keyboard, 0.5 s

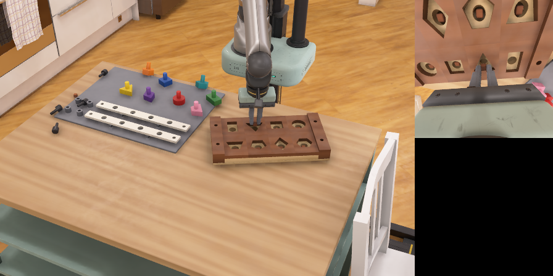R 139 1039 1473, -1 99 13, -100 0 -5, 12. Camera 1098, -1 60 80, 100 1 0

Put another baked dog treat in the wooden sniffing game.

> a1 f5 z15
